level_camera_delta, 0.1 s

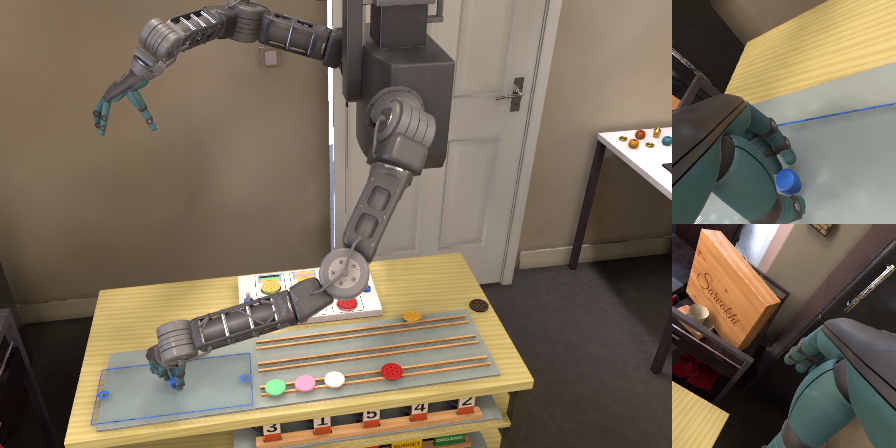R -491 607 1372, 0 100 0, -99 0 -16, 96, tips 15 -12 123, 21 106 124, 4 106 125, -13 107 122. L -370 1060 1013, 0 100 -1, 63 -1 -78, 30, tips 15 -24 124, 24 -70 126, 6 -69 125, -10 -40 66. Base. Camera 1095, 0 54 84, 100 1 0

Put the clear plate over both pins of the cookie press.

R500500500 L500506500500500500490t500495500i499506500m500505500r500500500
